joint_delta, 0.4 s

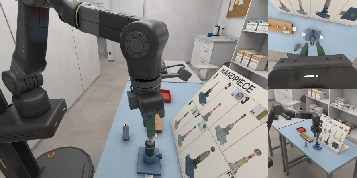R joints 33 46 55 4 74 -34, 568 -389 994, 10 1 -99, 1 -100 -1, 29. Torso joints 425. Camera 486 -666 1254, 13 88 -45, 99 -15 0

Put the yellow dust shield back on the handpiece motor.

R499487476499537504500
